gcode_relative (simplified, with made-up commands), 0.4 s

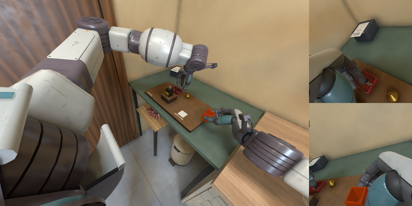R 616 176 94, 1 82 -57, 100 -1 0, 34, tips 22 29 153, 29 83 154, 6 83 155. L 688 428 104, -2 2 -100, -47 -89 -1, 46, tips 22 -25 153, 34 -91 154, 9 -91 154. Base. Camera 190 67 478, 45 60 -66, 80 -60 0

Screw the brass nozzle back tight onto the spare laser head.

T1 G91 G1 X0.0 Y0.0 Z0.0 A0.0 B0.0 C0.0 S19.3
T2 G91 G1 X30.1 Y-17.5 Z-21.6 A-0.6 B-0.1 C-13.8 S46.5
